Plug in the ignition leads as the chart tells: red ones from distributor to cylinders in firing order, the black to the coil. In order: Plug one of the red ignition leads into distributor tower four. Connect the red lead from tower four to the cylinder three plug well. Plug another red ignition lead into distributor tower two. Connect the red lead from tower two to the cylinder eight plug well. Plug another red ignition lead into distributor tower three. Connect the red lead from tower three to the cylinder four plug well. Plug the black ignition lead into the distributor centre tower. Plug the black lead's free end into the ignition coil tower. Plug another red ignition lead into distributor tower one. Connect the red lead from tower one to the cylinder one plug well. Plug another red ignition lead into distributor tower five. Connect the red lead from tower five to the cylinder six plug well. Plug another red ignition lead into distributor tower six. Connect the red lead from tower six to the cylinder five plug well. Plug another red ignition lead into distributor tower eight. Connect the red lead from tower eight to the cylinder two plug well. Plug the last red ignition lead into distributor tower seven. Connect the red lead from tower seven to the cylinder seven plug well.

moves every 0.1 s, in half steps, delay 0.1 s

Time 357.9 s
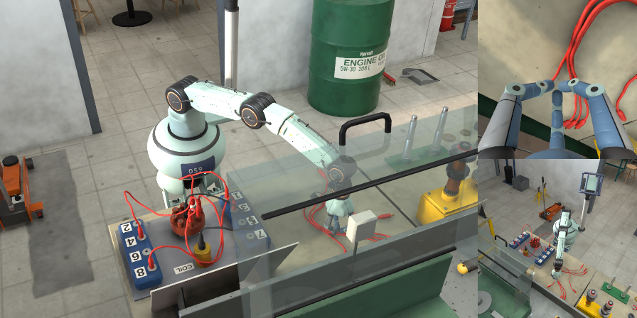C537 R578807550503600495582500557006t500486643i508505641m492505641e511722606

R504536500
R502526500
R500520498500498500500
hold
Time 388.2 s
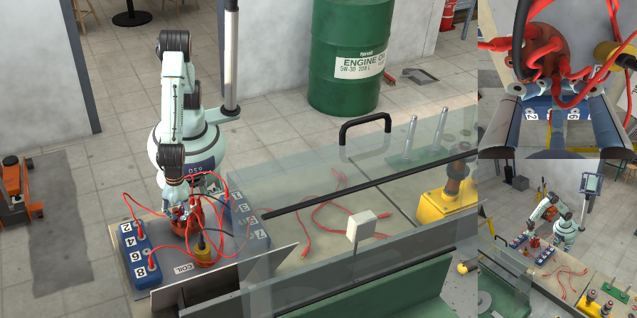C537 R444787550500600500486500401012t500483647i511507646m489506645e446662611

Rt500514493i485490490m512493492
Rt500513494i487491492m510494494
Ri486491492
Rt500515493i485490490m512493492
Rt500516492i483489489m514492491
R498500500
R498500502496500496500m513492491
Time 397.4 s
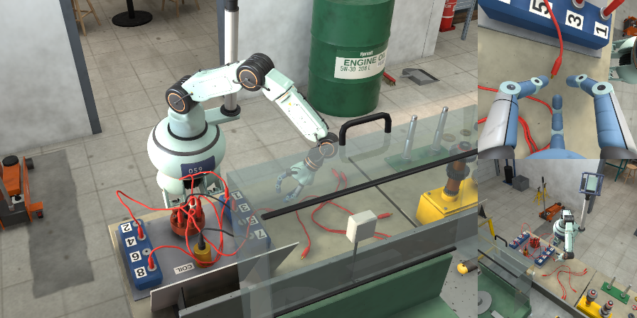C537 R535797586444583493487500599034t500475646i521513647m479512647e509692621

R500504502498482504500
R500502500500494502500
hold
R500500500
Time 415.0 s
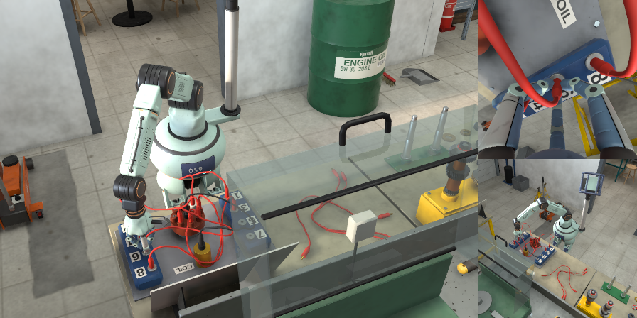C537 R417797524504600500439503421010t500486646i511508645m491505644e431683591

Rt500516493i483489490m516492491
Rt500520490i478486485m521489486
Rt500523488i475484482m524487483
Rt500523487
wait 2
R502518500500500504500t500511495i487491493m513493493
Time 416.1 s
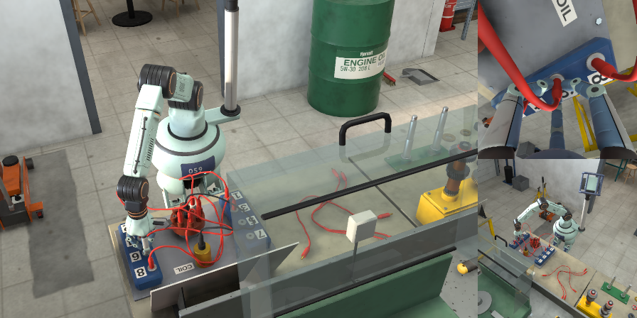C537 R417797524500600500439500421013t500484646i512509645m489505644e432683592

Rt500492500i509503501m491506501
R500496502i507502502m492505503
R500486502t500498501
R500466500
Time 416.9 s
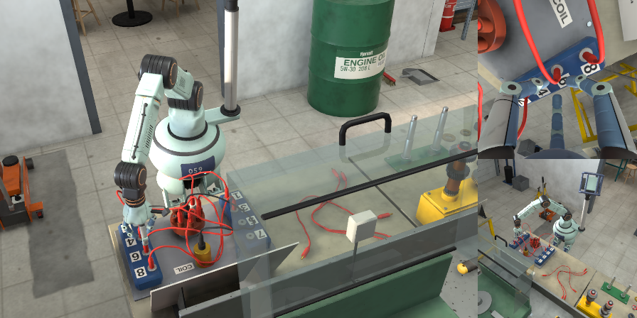C537 R417781524500600500439500421031t500476646i521512647m479512647e433677596

R516382501500494500500
R546400504502484500500
R578422504502474502500
R604456507500468502500
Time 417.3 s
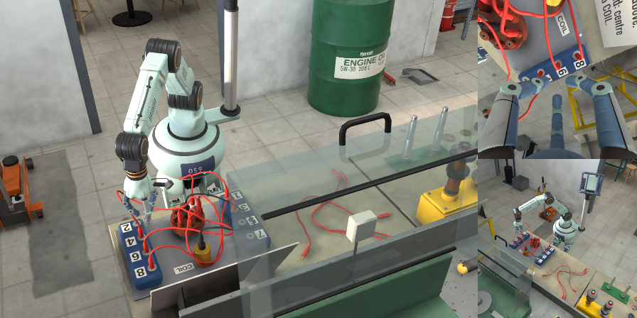C537 R425757524500600500446500416031t500476646i521512647m479512647e436667605

R619488508500462500500
R625502508502458498500
R625506510502458498500
R625506510500460500500
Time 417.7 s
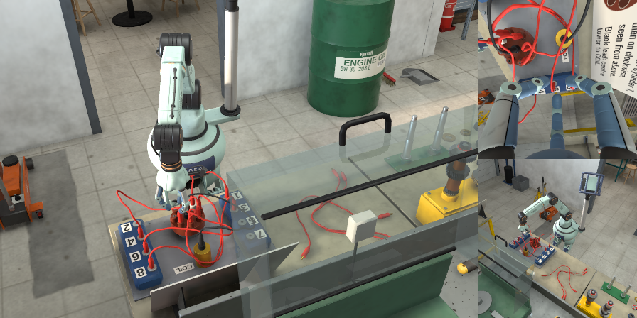C537 R451754527500600500473500404031t500476646i521512647m479512647e446664609

R625506510500460500500
R625506510500460498500
R625506508500460498500
R625508510502458498500
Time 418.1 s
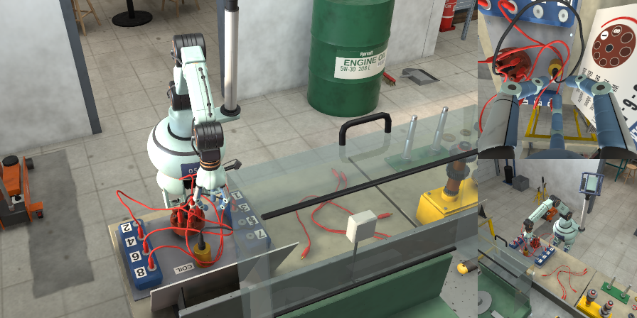C537 R478755529499600499504499400031t500476646i521512647m479512647e457665609

R627508510502458498500
R625506510500460500500
R625506510500460500500
R623512510500460498500
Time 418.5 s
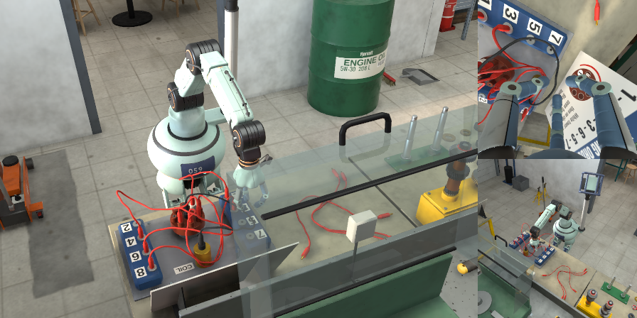C537 R506757531499600500535500406031t500476646i521512647m479512647e468670607

R619524510500458498500
R611546511500454498500
R599568509500454498500
R580590506500456500500
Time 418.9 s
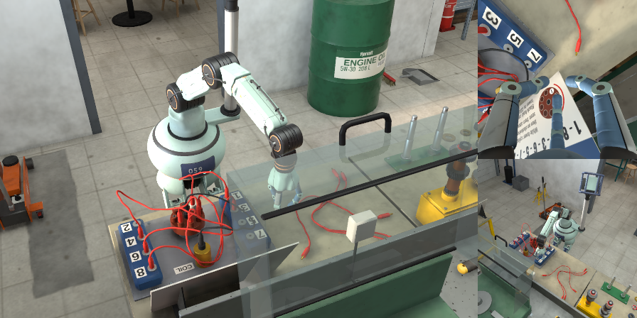C537 R531764534500600500564500423031t500476646i521512647m479512647e481681604

R564602505500458500500
R554602505500462498500
R544588504500468498500
R532570503500474498500
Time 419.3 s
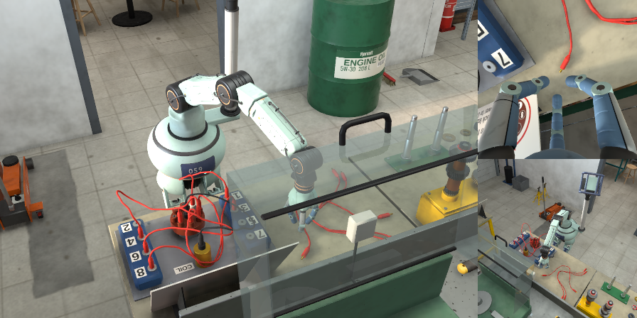C537 R545786535499600500584501446031t500476646i521512647m479512647e492696600

R524548503498482498500
R512524501
R502508500500498500500
hold
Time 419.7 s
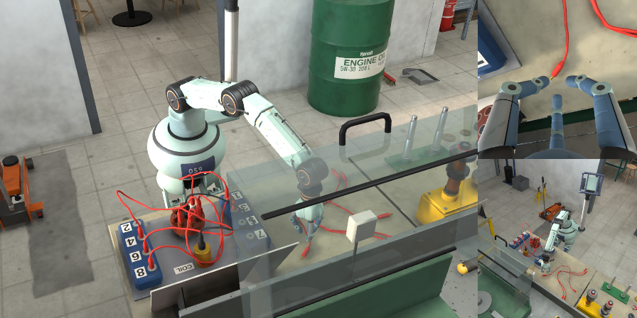C537 R550795536500600500590500456031t500476646i521512647m479512647e496704598

R500500500
hold
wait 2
R502514498500502500500t500498500i502501500m498501500
R504532498500504500500
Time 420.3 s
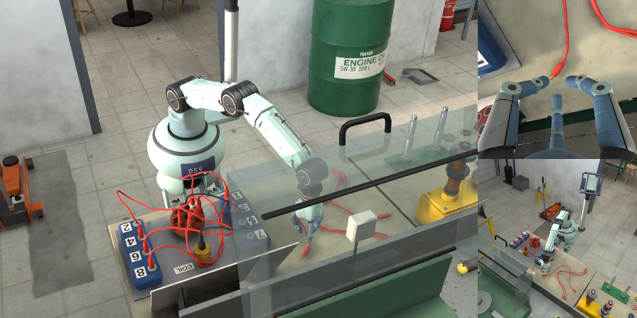C537 R550795536500600500590500456031t500476646i521512647m479512647e496704598

R508546498500504500500t500498500
R510554498500506500500m499501500
R508558498500506500500
R506554498498504500500
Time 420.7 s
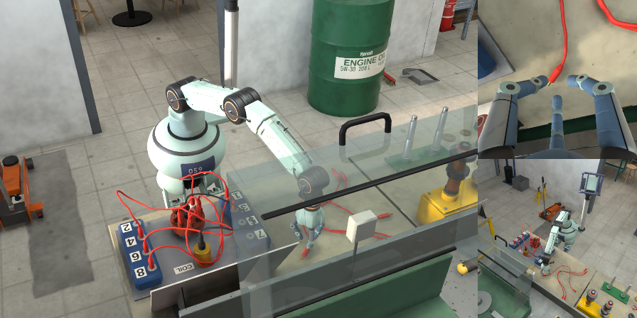C537 R551804535500600500588500453035t500474646i522513647m478513647e498711597

R504546500
R502538500500502498500
R500528500
R500520500500500500500
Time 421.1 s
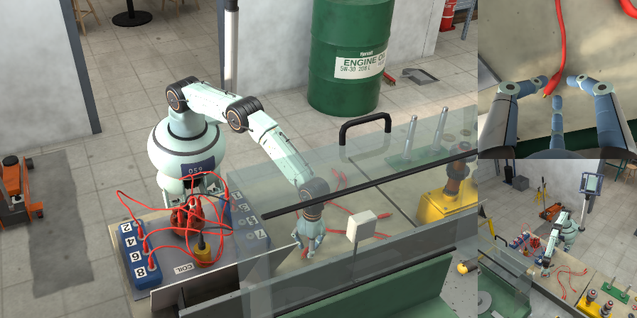C537 R552814535500600500587500450036t500474646i523513647m477513647e499718595

R500510500
hold
hold
R500504500t500504500i496498500m505498500
R500502500
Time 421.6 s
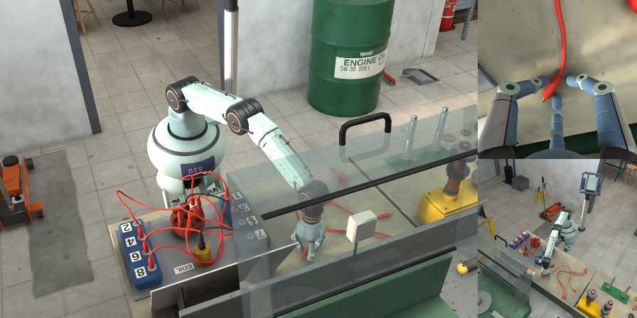C537 R552816535500600500587500450035t500474646i522512646m477513647e500719595

Rt500504500
Rt500504500i496498500m504498500
Rt500504500m504498500
Rt500504500i496498500m504498500
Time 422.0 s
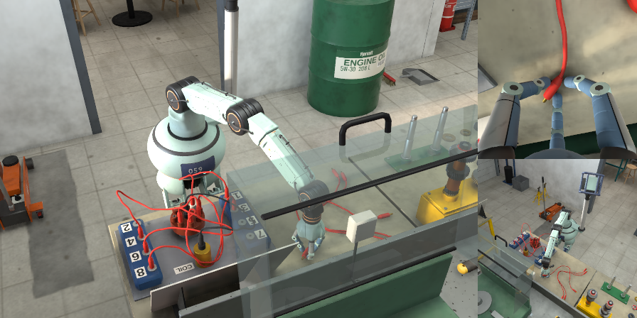C537 R552816535500600500587500450025t500479646i518510646m482510647e500720595

Rt500499500i496498500m504497500
Rt500499500m500499500
R500502502i496498500m499500500
Ri496498500
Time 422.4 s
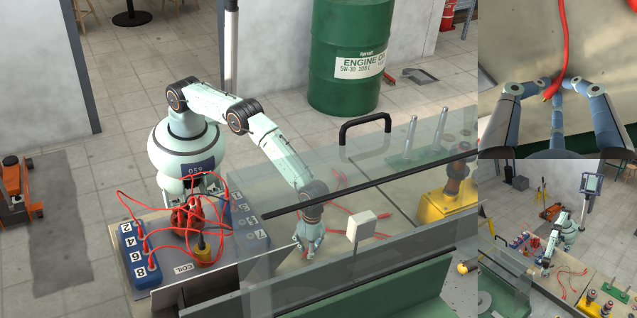C537 R552816535500600499587500450021t500479647i515508646m484509647e500720595

Rt500505498i495497497m507496497
R498502500t500515493i484490489m520489489
Rt500524487i474484480m529483479
Rt500526485i473483478m526484479
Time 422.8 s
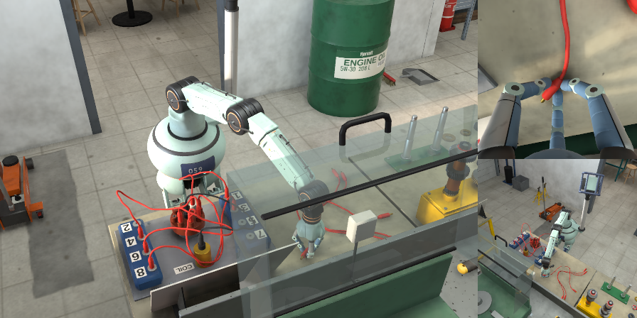C537 R552816535500600500587500450012t500481646i510507644m491507644e500719595

Rt500526485i477483481m518485485
Rt500527484i479483482m516486487
Ri480482482
Rm516485487
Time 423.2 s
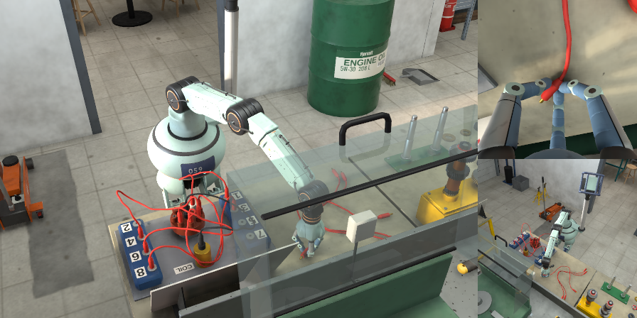C537 R552816535500600500587500450008t500482646i507507643m494506642e500719595

hold
Ri481481482m515484487
R500496500
R500472502502500500500
R500442504504502498500t500526484i481480482
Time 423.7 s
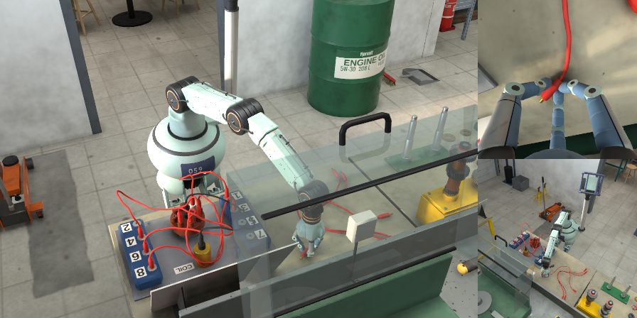C537 R552816535500600500587500450008t500481646i507507643m494506642e500719595

R500408510512504493500
R501386520520506489500i482480482m514484488
R501376526525510485500
R501376530531512481500i482479483m513484489
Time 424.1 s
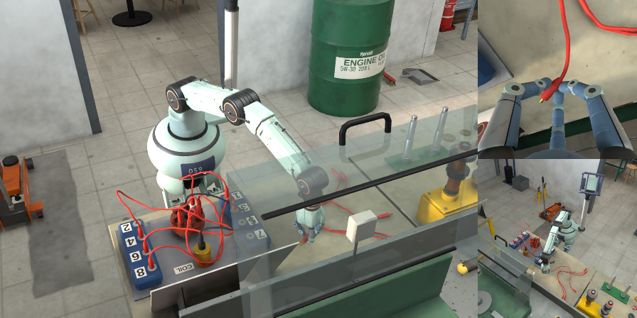C537 R553797538505600508585500448008t500481646i507506643m494505642e496709596

R501376532533512478500
R502376534533510476500t501527484m512484489
R502376534533510476500
R502376534533512476500t501528483i483479482m511485489
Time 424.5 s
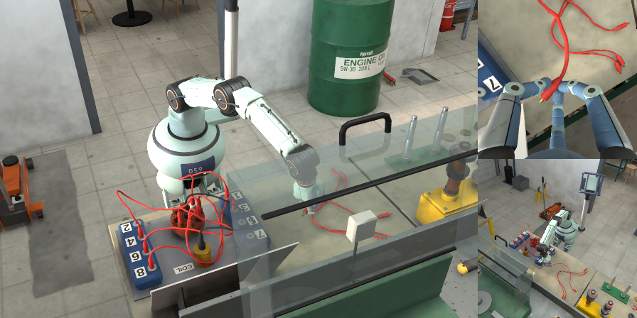C537 R553770545522593529581499441008t500481646i507506644m494505643e489698597

R501378532531516477500
R501378532529518477500t501528483m510485490
R499376530525520477500
R499376528523522477500t501528483m509484491
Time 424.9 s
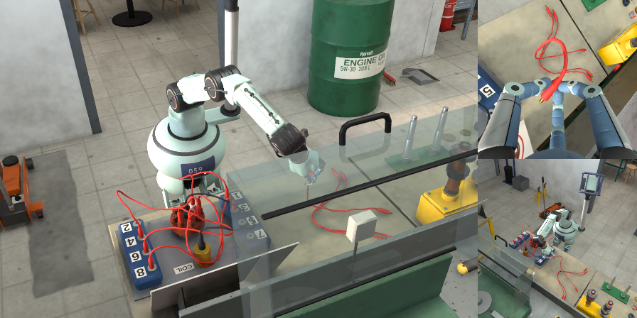C537 R554742553541580544573500432008t500481646i507505644m494505643e482688599

R499378526521526477500t501528483i484478483
R499376524519530477500t501528483m508485492
R499376524515530477500
R497376524513530477500
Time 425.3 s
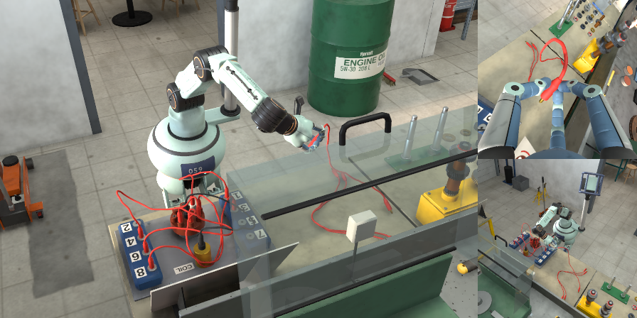C537 R555714559563564545558500419008t500481646i507505644m494505643e473673607

R499378526513530477500t501529482i485478483m507484492
R499378526513530475500
R499386524511528475500t501529482i485477483m506484493
R499400520507524480500
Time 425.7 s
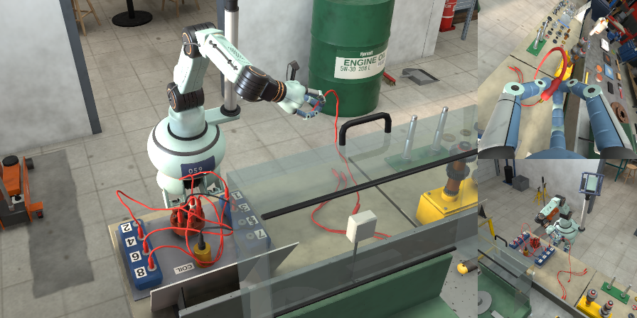C537 R555686564582547533538500407008t500481646i508505644m494505643e464659620

R501424516505518484500
R501444512503514488500t501529482m505484493
R500470506502508494500
hold
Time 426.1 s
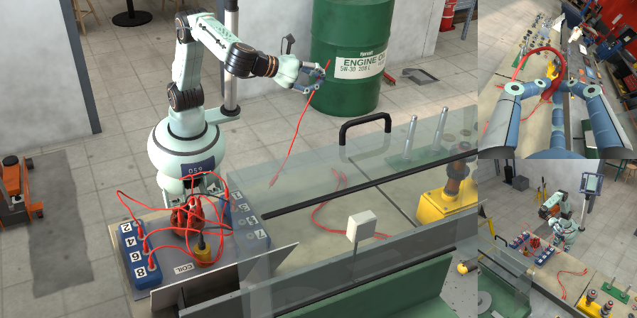C537 R555668567591535522523500403008t500480646i508505644m494505643e459653631

Rt501529481i485478484m504484493
hold
hold
Rt501530481i486479484m503483494
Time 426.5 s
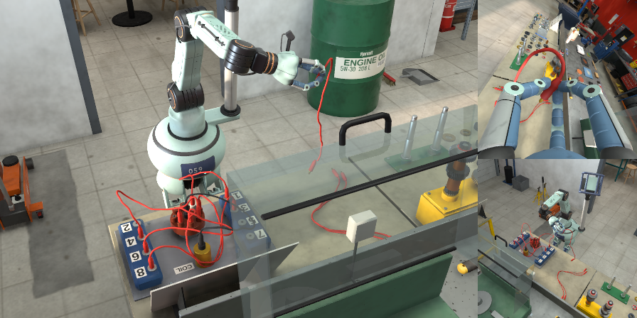C537 R555667567591534521522500403008t500480646i507505644m493504643e459653631

hold
hold
hold
hold
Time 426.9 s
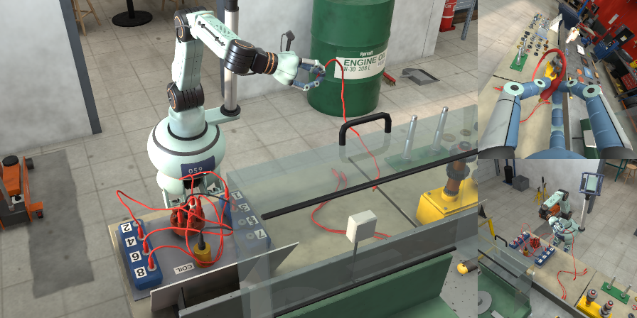C537 R555667567591535521522500403009t500480646i507505644m493504643e459653631

Rt501530480
Rt501530480
Rt501530481
Rt501530481
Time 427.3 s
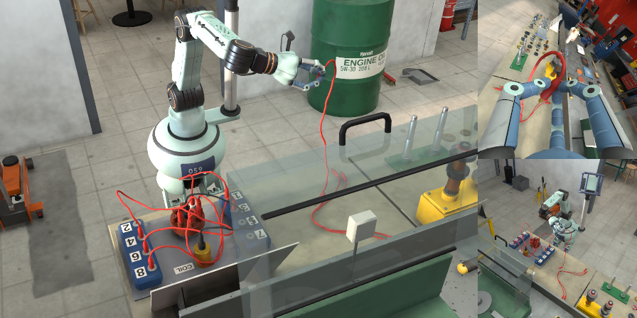C537 R555667567591535521522500403009t500480646i507505643m493504643e459653631

Rt501530481
Rt501530481
Rt501530481
Rt501530481
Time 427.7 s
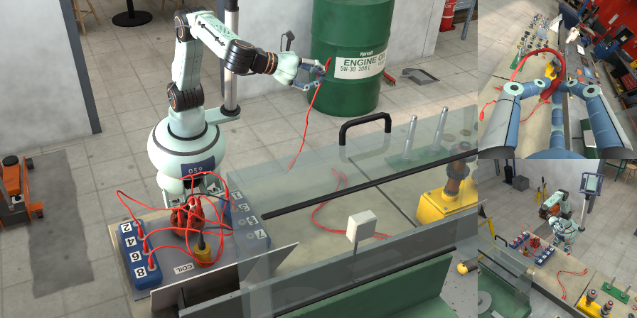C537 R555667567591535521522500403009t500480646i507505643m493504643e459653631

Rt501530481
Rt501530481
Rt501530481
Rt501530481
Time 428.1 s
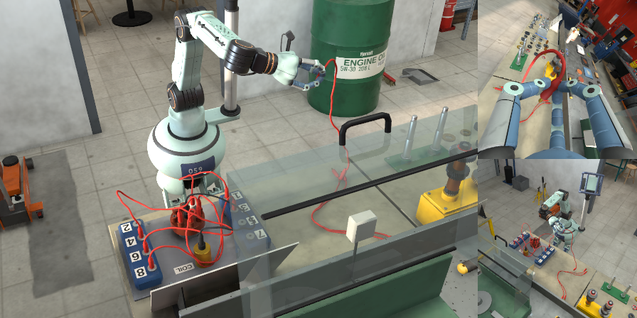C537 R555667567591535521522500403009t500480646i507505643m493504643e459653631

Rt501530481
Rt501530481
Rt501530481
Rt501530481
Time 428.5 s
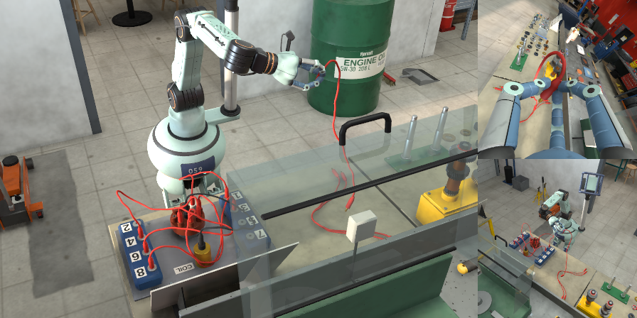C537 R555667567591535521522500403009t500480646i507505643m493504643e459653631

Rt501530481
Rt501530481i486479485
Rt501530481
Rt501530481
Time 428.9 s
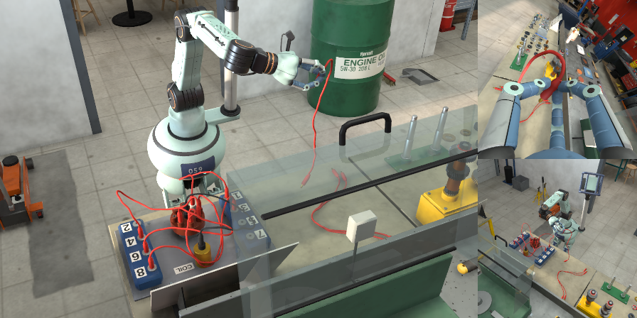C537 R555667567591535521522500403009t500480646i507505644m493504643e459653631

Rt501530481
Rt501530481
Rt501530481
Rt501530481
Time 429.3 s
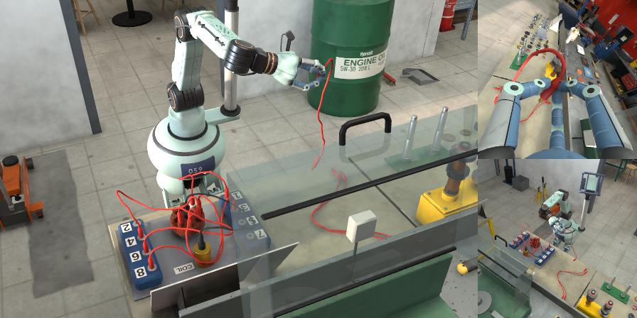C537 R555667567591535521522500403009t500480646i507505644m493504643e459653631

Rt501530481
Rt501530481
Rt501530481
Rt501530481
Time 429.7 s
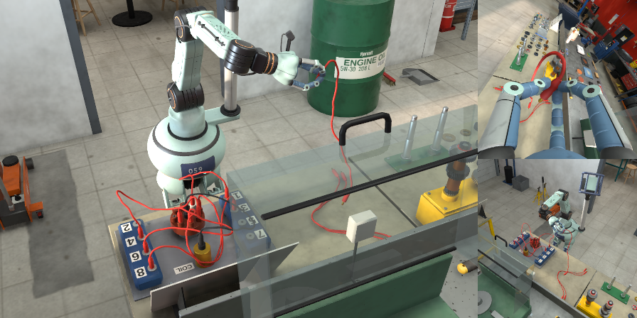C537 R555667567591535521522500403009t500480646i507505644m493504643e459653631

Rt501530481
Rt501530481
Rt501530481
Rt501530481
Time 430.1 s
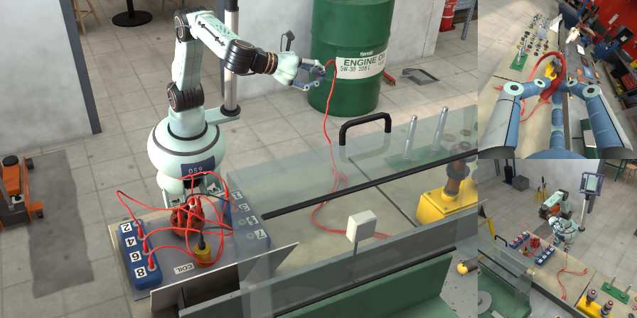C537 R555667567591535521522500403009t500480646i507505644m493504643e459653631

Rt501530481
Rt501530481
Rt501530481
Rt501530481
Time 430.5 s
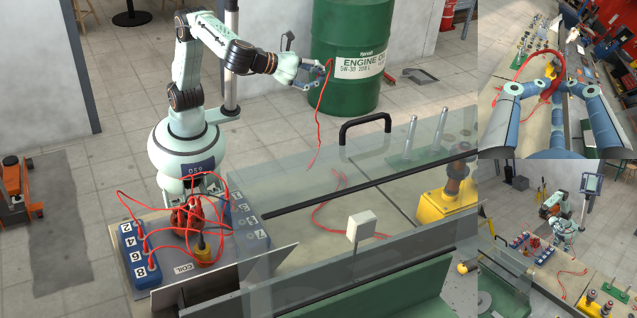C537 R555667567591535521522500403009t500480646i507505644m493504643e459653631

Rt501530481
Rt501530481
Rt501530481
Rt501530481
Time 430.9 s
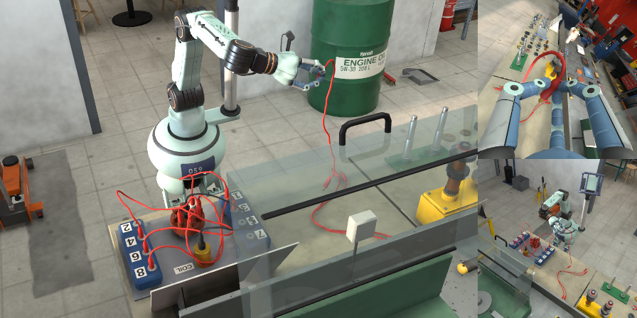C537 R555667567591535521522500403009t500480646i507505644m493504643e459653631

Rt501530481
Rt501530481i487479485
Rt501530481
Rt501530481
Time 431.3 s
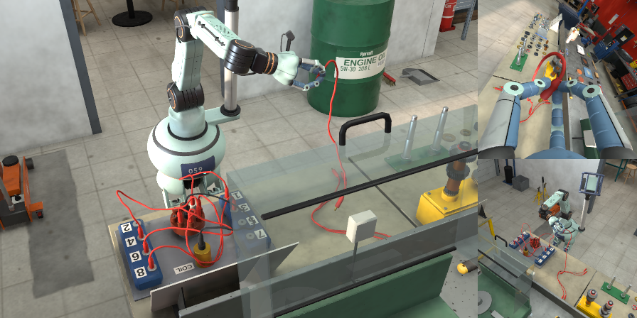C537 R555667567591535521522500403009t500480646i507505644m493504643e459653631

Rt501530481
Rt501530481
Rt501530481
Rt501530481
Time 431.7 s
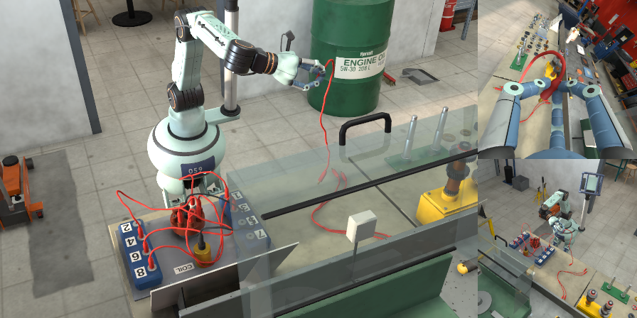C537 R555667567591535521522500403009t500480646i507505644m493504643e459653631

Rt501530481m504483493
Rt501530481
Rt501530481
Rt501530481
